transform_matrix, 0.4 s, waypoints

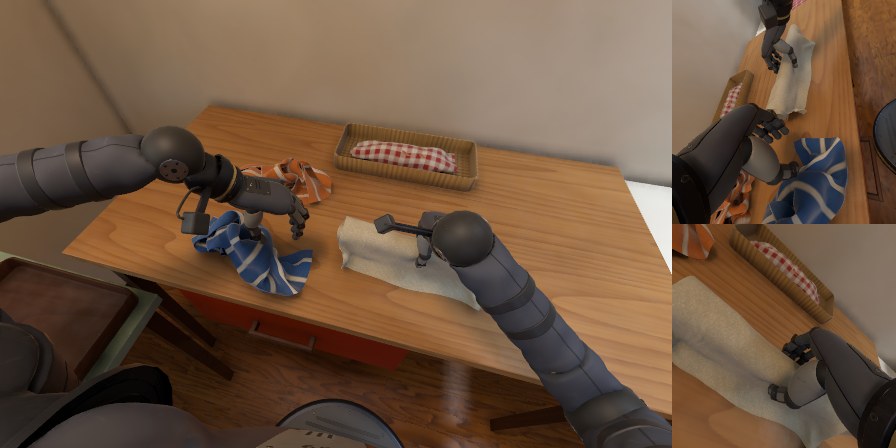R 483 -67 902, 0 0 -100, 100 1 0, 43, tips 17 19 124, 21 76 125, 4 76 125, -13 76 121, -27 72 109. L 399 202 972, 0 1 -100, -50 86 1, 44, tips 14 -17 124, 21 -76 125, 4 -77 125, -12 -77 122, -28 -79 109. Base. Head 15 52. Camera 123 19 1408, 59 16 -79, 26 -97 0
right matrix: -0.006 1.000 0.003 0.483 1.000 0.006 0.001 -0.067 0.001 0.003 -1.000 0.902; gripper: 0.043; thumb: 0.017 0.019 0.124; index: 0.021 0.076 0.125; middle: 0.004 0.076 0.125; ring: -0.013 0.076 0.121; little: -0.027 0.072 0.109
left matrix: -0.863 -0.505 0.001 0.399 -0.505 0.863 0.007 0.202 -0.004 0.005 -1.000 0.972; gripper: 0.044; thumb: 0.014 -0.017 0.124; index: 0.021 -0.076 0.125; middle: 0.004 -0.077 0.125; ring: -0.012 -0.077 0.122; little: -0.028 -0.079 0.109
base: 0.000 0.000 0.000
head: 0.261 0.907

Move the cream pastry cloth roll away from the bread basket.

right matrix: -0.006 1.000 0.003 0.493 1.000 0.006 0.001 -0.135 0.001 0.003 -1.000 0.945; gripper: 0.028; thumb: 0.018 0.045 0.117; index: 0.021 0.061 0.122; middle: 0.005 0.067 0.123; ring: -0.012 0.073 0.121; little: -0.027 0.071 0.109
left matrix: -0.863 -0.505 0.001 0.399 -0.505 0.863 0.007 0.202 -0.004 0.005 -1.000 0.973; thumb: 0.015 -0.018 0.124; little: -0.027 -0.079 0.109
